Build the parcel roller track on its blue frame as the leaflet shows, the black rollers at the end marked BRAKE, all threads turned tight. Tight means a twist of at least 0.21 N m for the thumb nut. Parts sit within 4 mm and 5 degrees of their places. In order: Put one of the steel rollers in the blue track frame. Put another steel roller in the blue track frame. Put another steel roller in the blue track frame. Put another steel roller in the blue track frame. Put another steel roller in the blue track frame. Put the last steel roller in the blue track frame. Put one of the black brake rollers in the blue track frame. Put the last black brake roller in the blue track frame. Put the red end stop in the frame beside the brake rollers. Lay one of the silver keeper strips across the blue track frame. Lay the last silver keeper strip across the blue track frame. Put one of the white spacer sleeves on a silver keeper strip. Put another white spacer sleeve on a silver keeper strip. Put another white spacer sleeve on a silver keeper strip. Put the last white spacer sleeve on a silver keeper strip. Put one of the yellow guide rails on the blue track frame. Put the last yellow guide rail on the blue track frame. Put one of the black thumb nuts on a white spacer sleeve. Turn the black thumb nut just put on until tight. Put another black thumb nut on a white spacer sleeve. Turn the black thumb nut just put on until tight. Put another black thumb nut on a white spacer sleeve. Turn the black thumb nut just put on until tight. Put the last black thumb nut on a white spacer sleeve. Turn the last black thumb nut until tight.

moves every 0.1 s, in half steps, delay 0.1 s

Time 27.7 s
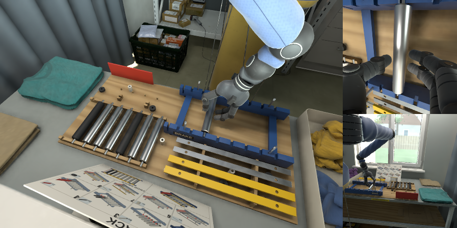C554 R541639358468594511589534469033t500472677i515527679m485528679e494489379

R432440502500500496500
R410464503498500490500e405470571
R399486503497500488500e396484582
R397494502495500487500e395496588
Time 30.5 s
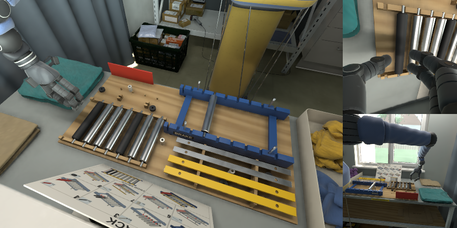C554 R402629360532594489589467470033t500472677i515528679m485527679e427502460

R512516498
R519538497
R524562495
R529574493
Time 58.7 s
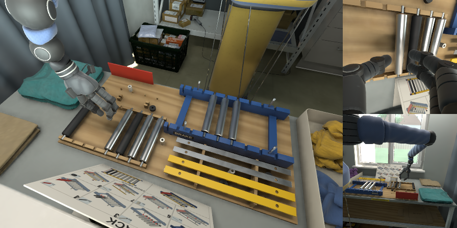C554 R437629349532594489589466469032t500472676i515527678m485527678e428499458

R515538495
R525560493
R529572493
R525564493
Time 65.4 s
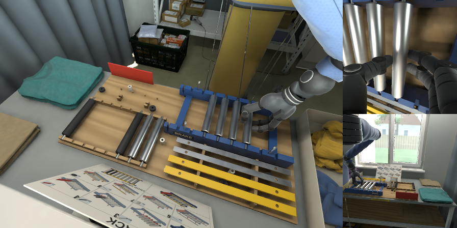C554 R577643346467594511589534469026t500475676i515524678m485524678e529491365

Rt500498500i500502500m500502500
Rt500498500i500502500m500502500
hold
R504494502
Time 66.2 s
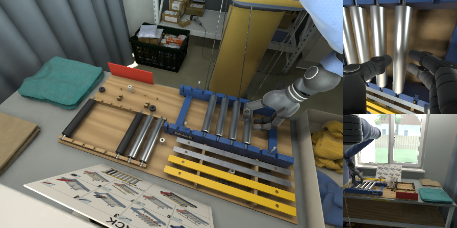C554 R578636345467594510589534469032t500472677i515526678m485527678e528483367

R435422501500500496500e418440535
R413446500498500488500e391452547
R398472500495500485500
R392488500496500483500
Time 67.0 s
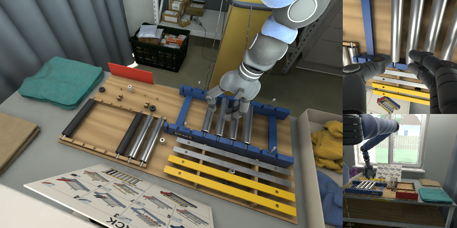C554 R537621345486599505594515468032t500472677i515527678m485527678e476472395

R391496502492500483500e390514597
R389498501492500483500e400516599
R392496500494500482500e411518597
R392498500494500482500e421522595
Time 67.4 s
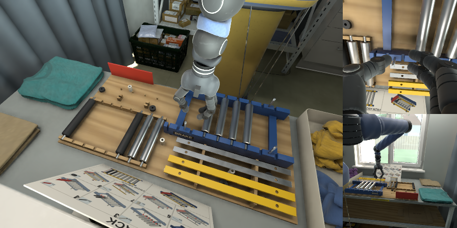C554 R515621345498600500595502468032t500472677i515527678m485527678e458473412

R392496500494500482500e428522593
R392496500493500482500e432540593
R392496500492500483500e430570599
R391498502494502484500e435588596
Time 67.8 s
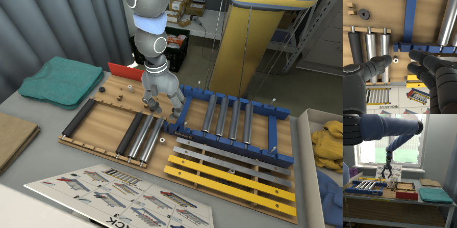C554 R488621344514599495594485468032t500472677i515527678m485527678e437483439

R389500501494502482500e453574580
R391504502494500484500e471544559
R398512500495500487500e483526534
R407522500496500490500e492522514
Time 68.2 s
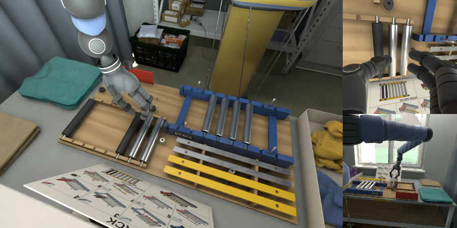C554 R463622345527596491591471469032t500472677i515527678m485527678e430494453

R428530500
R454528500498500499500
R482514501
hold
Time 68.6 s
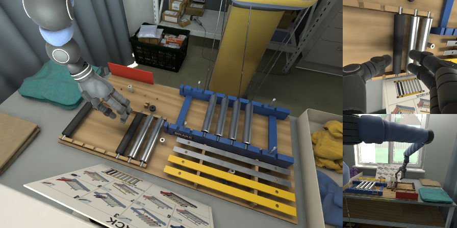C554 R448629344532594490589467470032t500472677i515527678m485527678e429497453

R504494502
hold
hold
R502498501
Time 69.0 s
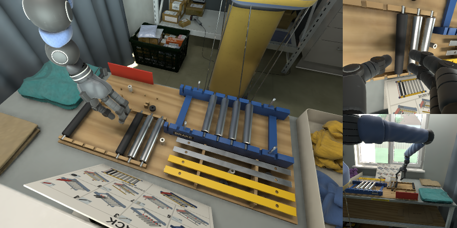C554 R448629344531594489589467470032t500472677i515527678m485527678e429497453

R506508500
R512524498
R519546495500502500500
R529570493
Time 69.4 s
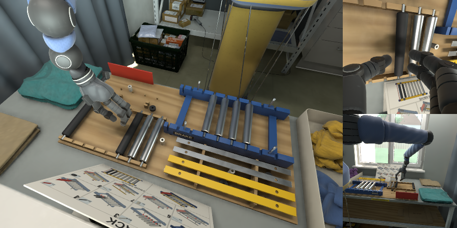C554 R450633344531594489589467469032t500472677i515527678m485527678e430498452

R529572493e515538465
R522558494
R516540498
R513528499
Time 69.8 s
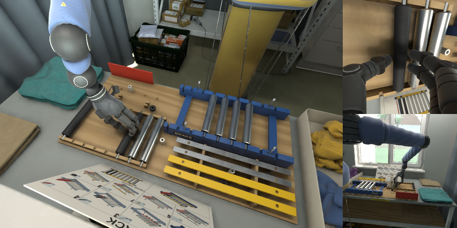C554 R455649342531594490589467469032t500472677i515527678m485527678e432507445

R509516499
R506504500
hold
Rt500499500
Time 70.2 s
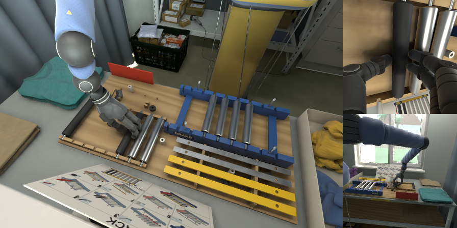C554 R456651342531594489589467469032t500472676i515527678m485527678e433508444

Rt500505500i500495500m500495500
hold
R502498501i500495500m500495500
Rt500504499i500497499m500496499
Rt500512495i500491496m500490496
Rt500519492i500486494m500485494
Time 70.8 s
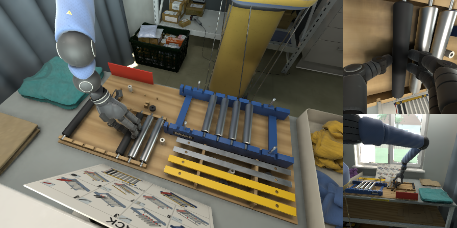C554 R456652342531594489589467469027t500475677i515524678m485524678e433508444

Rt500517493i500487495m500487495
Rt500518493i500485496m500485495
Rt500520492i500484495m500483494
Rt500521492i500483495
hold
R501486503t500520492
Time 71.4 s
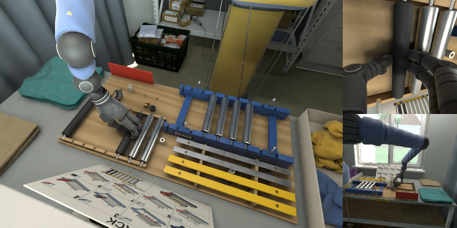C554 R456652342531594489589467469026t500476676i515524678m485524678e433509444

R501470503
R484458506
R458454517
R448460521t500519493i500485495m500484495e491482516
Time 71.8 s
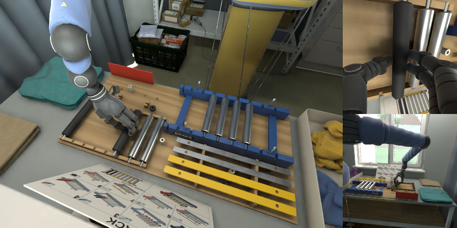C554 R451645343531595489589467469026t500476676i515524678m485524678e431505448

R458472517
R475484509
R491492505
hold
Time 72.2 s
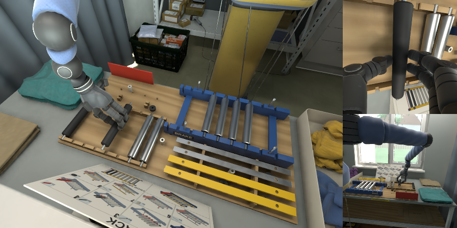C554 R445642346531594489589467469026t500476676i515524678m485524678e430503451

hold
R504510502
R503524503500498500500
R503530503t500518493m500485495
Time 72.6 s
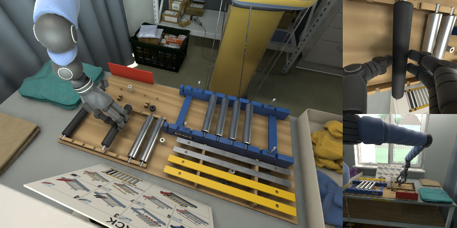C554 R445645346531594489589467469026t500476676i515524678m485524678e430505450

R503528503
R502522501
R501518503
hold
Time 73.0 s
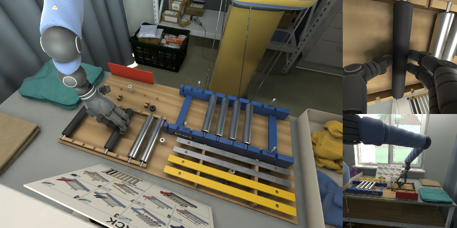C554 R445651346531594490589467470026t500475676i515524678m485524678e431508448

R504498502
hold
hold
Rt500514495i500489496m500489496
Rt500505499i500496499m500496499
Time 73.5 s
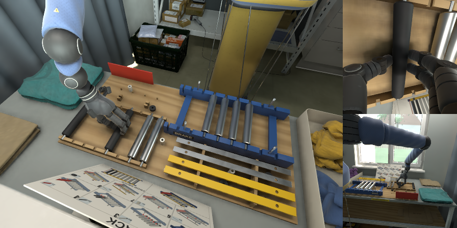C554 R445652346531594489589467470026t500475676i515524678m485524678e431508448

Rt500499500i500501500m500501500
Rt500498500i500502500m500502500
Rt500498500i500502500m500502500
hold
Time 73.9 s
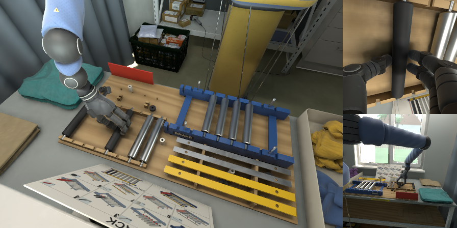C554 R445651346531594489589467470031t500473677i515526678m485526678e431508448

R501494503i500501500m500501500
R497480503t500500499
R497460503e500480500
R519440495
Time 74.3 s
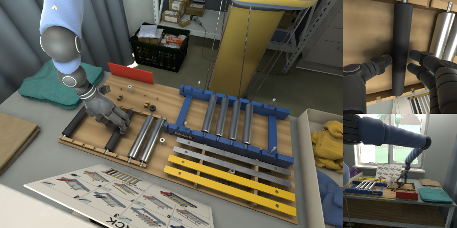C554 R444647346531594489589467470032t500472676i515527678m485527678e431506449

R547430487t500499501
R562430481
R565436480
R553452483
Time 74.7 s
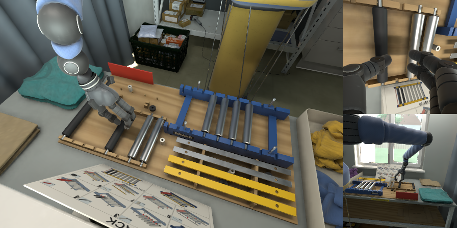C554 R456633342531594489589467469033t500471677i515527678m485527678e430499450

R535466489
R517482496
R506492500
hold
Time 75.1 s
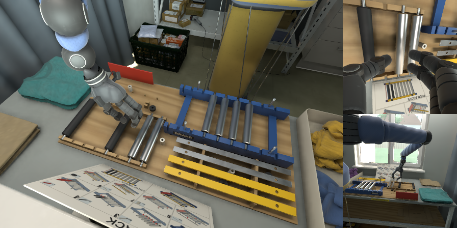C554 R460629340531594489589467469033t500471677i515527678m485527678e431498449

hold
R509516499
R516538498e510518476
R524560495500502500500
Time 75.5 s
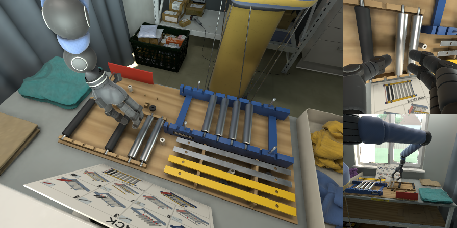C554 R462634340531594490589467470033t500471677i515527678m485527678e432500447

R530570491
R526566496
R519548497
R514530497
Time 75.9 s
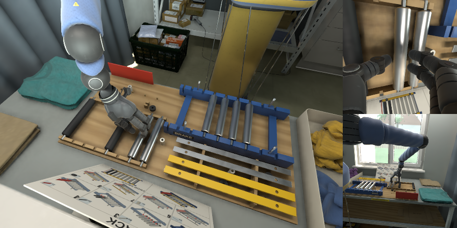C554 R466647338531594490589467469033t500471677i515527678m485527678e434506442

R511522500
R506510500
hold
hold
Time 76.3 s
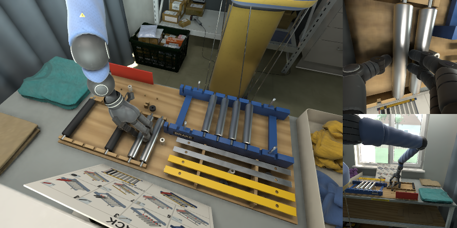C554 R468651338531594489589467469033t500471677i515527678m485527678e435509440

R504498502t500505500i500496500m500496500
Rt500506500i500495500m500495500e505500493
Ri500495500m500495500
Rt500507497i500495498m500494498
Rt500515494i500489496m500489496
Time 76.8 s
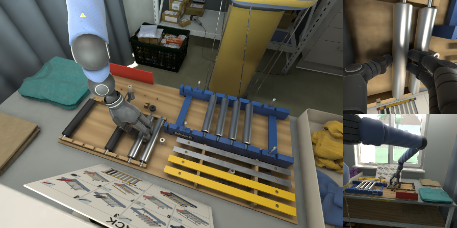C554 R468651338531594489589467469028t500474677i515525679m485525679e435509440

Rt500517493i500487495m500487495
Rt500516494i500488496m500488496
Rt500518494i500487496m500486496
Rt500518493i500486495m500486495
R502492501
R502474501
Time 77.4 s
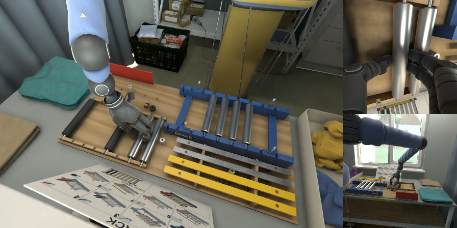C554 R468652338531594489589467469026t500475676i515524678m485524678e435509440

R506452502
R514424502
R528404501e493458512
R540400502501500503500e497454507
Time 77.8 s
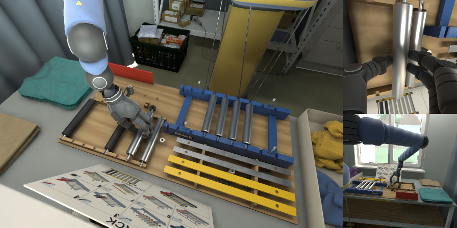C554 R470640338531594489589467469025t500476676i515523678m485523678e433502444

R550406504503500503500e503458499
R570428504503500508500e509466484
R590452503505498513500e522472459
R603474502506498516500e533480438
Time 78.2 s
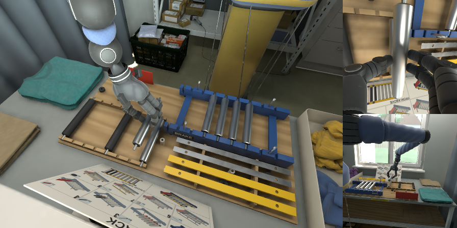C554 R482622339526596490591472468025t500476676i515523678m485523678e434493442

R608488502508500517500e540488426
R609494505507500518500e548486418
R608498507506500518500e556488413
R609494505506500518500e562490411
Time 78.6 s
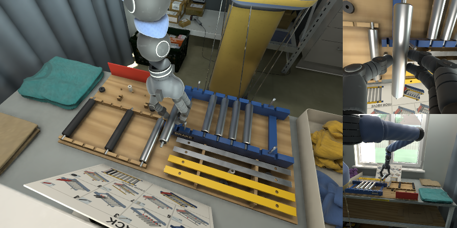C554 R502621339515599495593484467025t500476676i515523678m485523678e441490429

R608494507507500518500e569488408
R608496507507498518500e580492403
R607496504507498518500e585492406
R609498505508500517500e600492403
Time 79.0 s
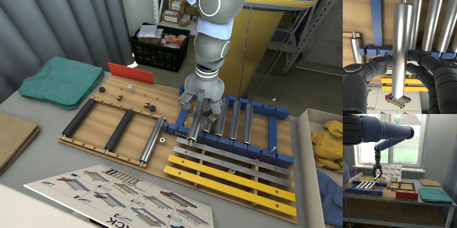C554 R529620340499600500595501467025t500476676i515523678m485523678e462486403

R609498505506500518500e604494409
R607496504506500518500e614500411
R606496506507500518500e620502416
R609496505507500518500e629500422
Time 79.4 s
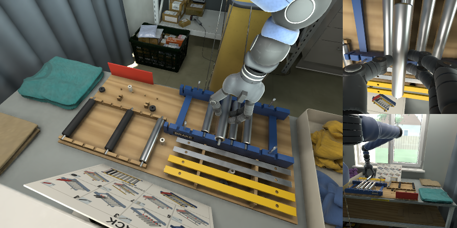C554 R552620340485599505593516468025t500476676i515523678m485523678e488485383

R609498505506500518500
R605506503506500518500
R600522505505500515500e632524445
R589544505504500510500e636504455
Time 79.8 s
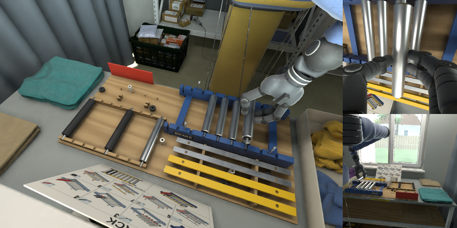C554 R575622341472595510590530469025t500476676i515523678m485523678e517487369

R574556505503500508500e636486466
R550550504e591502480
R530536502
R510518502
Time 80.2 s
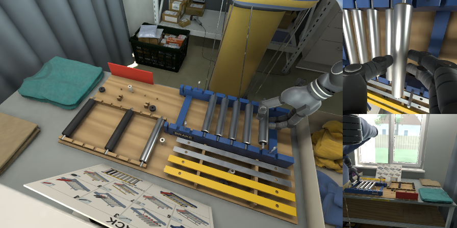C554 R589634342467594512588535469025t500476676i515523678m485523678e538488364

R503504503
hold
R504496502
R504498502
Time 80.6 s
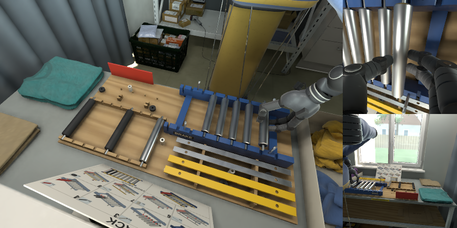C554 R589635342468594512589534469025t500476676i515523678m485523678e538488364

R506512502
R506526502497498501500
R504528502
R502524501
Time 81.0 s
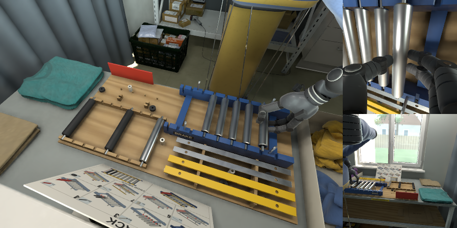C554 R590640342467594510589534470025t500476676i515523678m485523678e540492363

R501514503
hold
R502496501500500500500
hold
